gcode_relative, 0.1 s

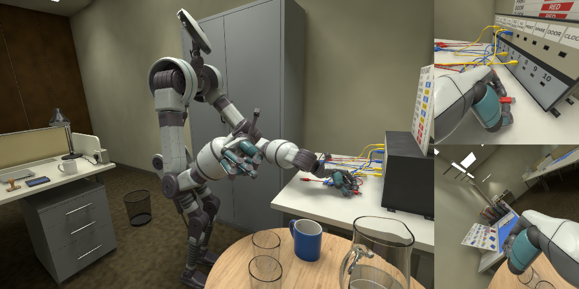R 538 -617 1042, 67 -66 -34, -70 -71 0, 0, tips 30 55 100, 26 60 154, 8 54 93. L 862 -124 782, 61 -32 -72, -47 -88 0, 8, tips 24 -38 133, 27 -79 135, 9 -54 86. Base. Camera 653 -1112 1251, -37 90 -24, 93 37 -7

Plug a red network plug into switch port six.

T2 G91 G1 X-0.1 Y0.0 Z4.3 A0.0 B0.0 C0.0 S8.0
T2 M100 (middle) 0.0 0.4 1.5
